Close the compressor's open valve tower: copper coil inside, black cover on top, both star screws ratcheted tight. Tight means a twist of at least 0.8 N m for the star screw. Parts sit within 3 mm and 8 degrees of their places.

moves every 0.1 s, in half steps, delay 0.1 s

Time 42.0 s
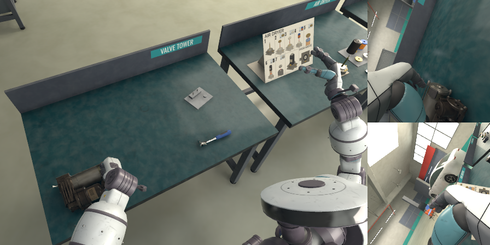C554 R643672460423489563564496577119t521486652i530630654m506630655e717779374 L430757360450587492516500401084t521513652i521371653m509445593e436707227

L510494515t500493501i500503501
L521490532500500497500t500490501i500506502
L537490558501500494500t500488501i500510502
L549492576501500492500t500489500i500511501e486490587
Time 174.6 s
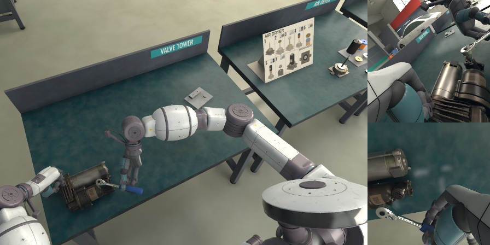C554 R452753353488536407519592533012t519542652i531572653m507577654e568719413 L385762356507598518464519409000t530445600i525438654m508446593e435720236

R480508558500438497500e414438426
R480502545500454497500e423442428
R486502524500476497500e456468456 Li499493501
R492504509e485488484
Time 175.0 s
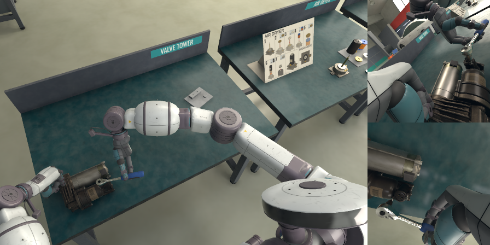C554 R452753363525535410505593537012t519541652i531572653m507577654e552710399 L385762355507598518464520409000t530445600i525437654m508446593e435719236

hold
hold
R501506486500520497500
R508506465500544497500
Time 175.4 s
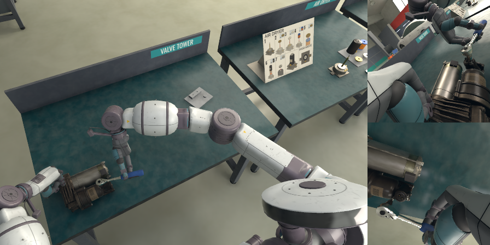C554 R452753363525535410505593537012t519541652i531572653m507576654e550708397 L385762355507598518464520409000t530445600i525437654m508446593e435719236

R509506448500564497500
R504508435499576498500e589498574
R494506430499580498500
R481504430497582497500
